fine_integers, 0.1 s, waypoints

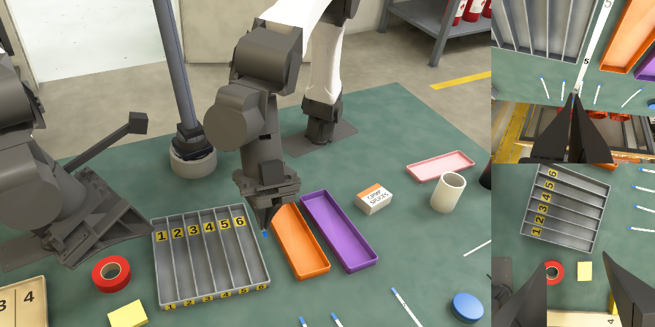R 226 -188 161, 13 39 -91, 96 19 21, 75. L 300 -17 122, 47 -12 -87, 26 97 1, 4. Camera 636 -252 609, -64 39 -67, 51 86 1
22594,-18838,16088,-18222,-23075,-5873,7500,30015,-1739,12214,3444,26108,-782,431

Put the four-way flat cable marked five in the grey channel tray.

22599,-18845,16094,-18225,-23074,-5875,7500,29898,-3325,11361,3051,26054,-801,195
